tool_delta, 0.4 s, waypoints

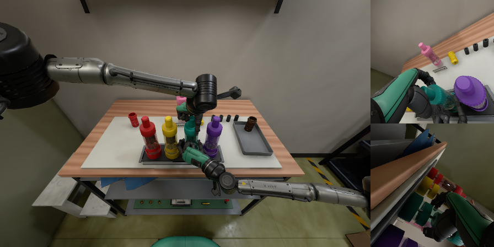R 25 425 350, -1 11 99, -100 0 -1, 49, tips 14 13 124, 24 77 126, 6 77 125, -10 43 56, -22 42 51. L 28 330 357, 0 100 0, 33 0 -95, 50, tips 18 -9 125, 23 -72 125, 7 -75 125, -10 -40 59, -21 -40 54. Base. Head 0 38. Camera 522, 0 67 75, 100 0 0

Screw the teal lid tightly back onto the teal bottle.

R500499501500500500485t504545486i497476494m500477492r500499500l500500500 L500501500500499539485t499455488i497523493m499522493r500499498l500499498 B500500500
